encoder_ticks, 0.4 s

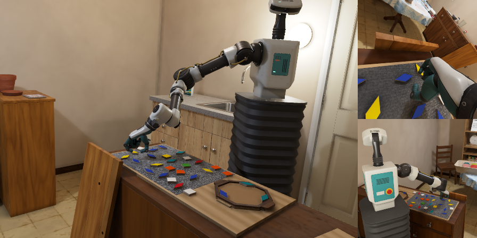R joints -28 61 80 23 -62 108, 219 -699 48, 0 0 -100, -11 -99 0, 19, tips 17 23 106, 17 71 108, 6 44 74, -10 40 66, -22 39 60. Torso joints 447. Base. Camera 1486 -641 496, -97 10 -21, 8 99 7
1727,2742,2962,2313,1342,3282,19,17,23,106,17,71,108,6,44,74,-10,40,66,-22,39,60,447,0,0,2048

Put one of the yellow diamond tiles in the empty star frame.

1872,2675,2757,2298,1375,3184,19,17,23,106,16,71,107,6,43,74,-10,40,66,-21,39,60,447,0,0,2048
